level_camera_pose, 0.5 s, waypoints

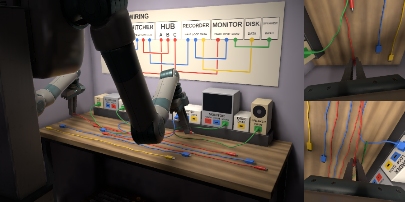R 150 452 1234, 31 95 3, 37 -15 92, 10. L -472 459 1600, -16 95 27, -51 15 -84, 10. Base. Camera 515, -1 24 97, 100 3 0
R538613558531595503537485592010 L382615650484595527449515416010 B500500500

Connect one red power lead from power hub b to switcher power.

R528601583525594525492477597000 L420602652508593535414524455000
